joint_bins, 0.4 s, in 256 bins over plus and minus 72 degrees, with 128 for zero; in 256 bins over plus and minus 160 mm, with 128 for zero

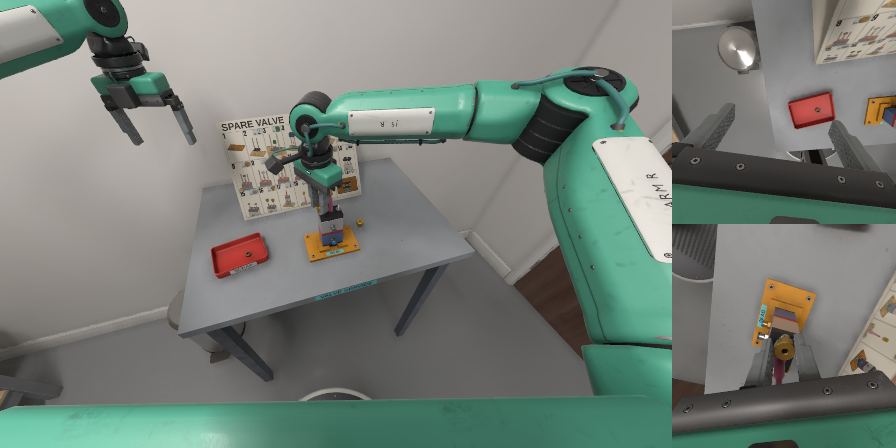R joints 107 13 -100 93 -74 84 -56, 553 35 164, 0 0 -100, 73 69 0, 24. L joints 124 50 -109 83 110 -100 31, 625 378 302, 0 0 -100, 0 -100 0, 110. Torso joints 588. Camera 137 0 530, 69 -1 -72, -1 -100 0

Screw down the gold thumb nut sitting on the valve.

134 127 120 127 134 121 216 41 128 128 128 128 128 128 128 255 128
